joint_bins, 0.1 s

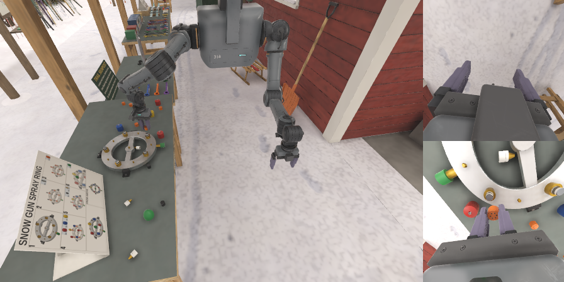R joints 92 9 121 120 61 -13 -27, 211 -515 92, 0 0 -100, -13 -99 0, 24. L joints 20 -1 -6 82 4 -102 2, 542 206 48, 0 0 -100, 0 -100 0, 94. Torso joints 530. Base. Camera 1157 -175 832, -73 4 -69, 8 100 -3

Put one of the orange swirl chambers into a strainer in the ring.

127 126 130 124 126 129 133 54 128 128 128 128 128 128 128 255 128 128 128 128
